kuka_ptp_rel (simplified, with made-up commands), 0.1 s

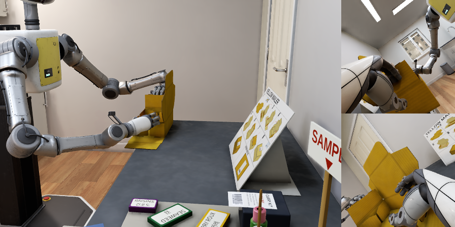R joints 18 37 -47 97 2 13 108, 592 -43 851, 0 99 -13, 96 3 27, 54, tips 13 16 134, 25 86 135, 7 86 135, -11 86 131. L joints 27 33 0 80 120 -91 -72, 595 210 860, -4 -77 -64, 4 64 -77, 49, tips 13 -19 134, 25 -82 135, 6 -85 136, -12 -83 132. Torso joints 672. Base. Camera 891 -1530 1275, -12 96 -26, 99 12 -1

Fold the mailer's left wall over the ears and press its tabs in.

R: GRIP(59.4)
L: GRIP(48.5)
